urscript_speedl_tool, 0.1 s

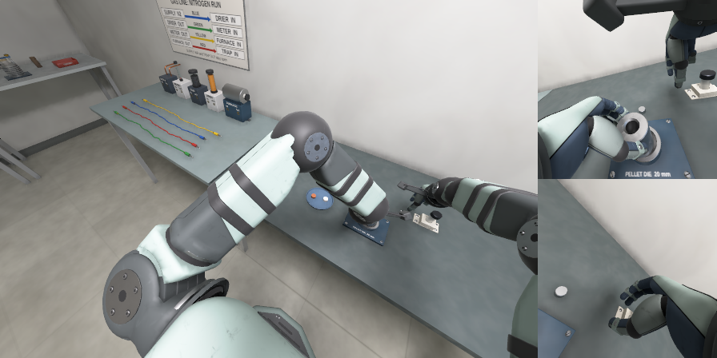R 482 507 336, -2 100 3, 70 -1 71, 31, tips 13 17 105, 20 61 105, 5 61 105, -8 34 56. L 348 528 315, 50 86 -8, -16 0 -99, 42, tips 13 -12 105, 17 -67 105, 2 -66 106, -11 -59 102. Camera 610, 0 75 66, 100 0 0

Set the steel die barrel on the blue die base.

speedl(in_tool([0.000, 0.000, 0.000, 0.00, 0.00, 0.00]), a=5) # right
rq_move(155) # right
set_thumb([0.000, 0.000, 0.000]) # right
set_index([0.000, 0.000, 0.000]) # right
set_middle([0.000, 0.000, 0.000]) # right
set_ring([0.000, 0.000, 0.000]) # right
speedl(in_tool([0.003, -0.010, 0.023, 0.00, 0.00, 0.00]), a=5) # left
rq_move(168) # left
set_thumb([0.000, 0.000, 0.000]) # left
set_index([0.000, 0.000, 0.000]) # left
set_middle([0.000, 0.000, 0.000]) # left
set_ring([0.000, 0.000, 0.000]) # left
